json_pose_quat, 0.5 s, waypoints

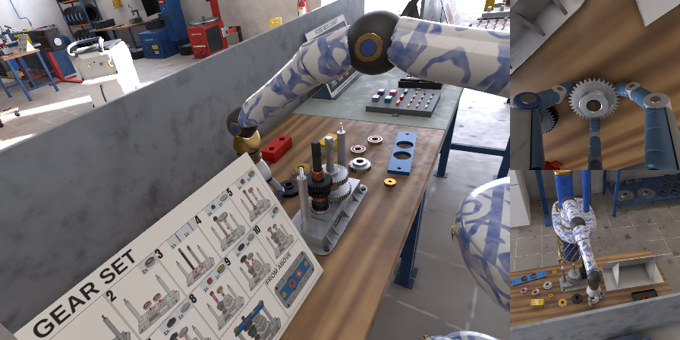R 672 47 16, 0 -1 -100, 91 42 0, 68, tips 0 -45 147, 36 21 147, -34 20 147. Base. Camera 230 541 555, 56 -63 -54, -81 -57 -17
{"arm": {"position": [0.672, 0.047, 0.016], "rotation": [0.002, 0.539, 0.842, -0.002], "gripper": 0.068, "thumb": [0.000, -0.045, 0.147], "index": [0.036, 0.021, 0.147], "middle": [-0.034, 0.020, 0.147]}, "base": [0.000, 0.000, 0.000]}

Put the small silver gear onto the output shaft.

{"arm": {"position": [0.671, 0.047, 0.031], "gripper": 0.049, "thumb": [0.000, -0.020, 0.140], "index": [0.007, 0.004, 0.135], "middle": [-0.006, 0.003, 0.135]}}
